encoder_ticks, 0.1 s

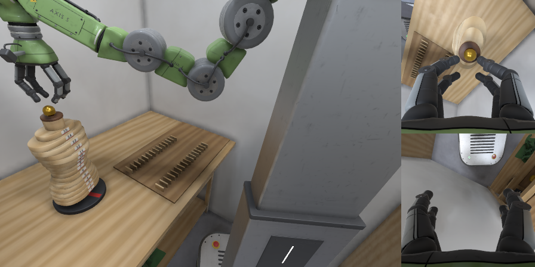R joints -17 -62 62 109 127 139 53, 259 -141 201, 0 0 -100, 0 100 0, 126, tips 18 -74 147, 18 74 147, -18 74 147, -18 -74 147. L joints 95 29 71 17 71 -160 -109, 36 725 408, 0 0 -100, -9 100 0, 31, tips 19 23 147, 18 -23 147, -18 -24 147, -18 23 147. Torso joints 809. Base. Camera -459 277 637, 85 0 -53, 5 -100 8
1855,1341,2754,3285,3488,3634,2656,126,18,-74,147,18,74,147,-18,74,147,-18,-74,147,3125,2377,2859,2240,2852,223,810,31,19,23,147,18,-23,147,-18,-24,147,-18,23,147,809,0,0,2048

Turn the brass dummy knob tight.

1855,1342,2754,3284,3487,3635,2656,126,18,-74,147,18,74,147,-18,74,147,-18,-74,147,3081,2362,2904,2206,2850,226,851,31,19,23,147,18,-23,147,-18,-24,147,-18,23,147,809,0,0,2048
